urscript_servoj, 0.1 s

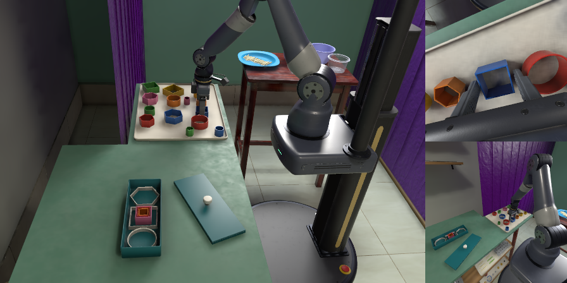R joints 31 42 98 0 39 -26, 415 -212 31, 0 0 -100, 8 100 0, 60. Torso joints 486. Base. Camera 581 1075 754, -14 -82 -56, -99 13 6
servoj([0.5370, 0.7306, 1.7183, -0.0033, 0.6887, -0.4548])
rq_move(116)
set_torso([0.486])
set_base([0.000, 0.000, 0.0000])

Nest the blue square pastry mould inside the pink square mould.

rq_move(162)
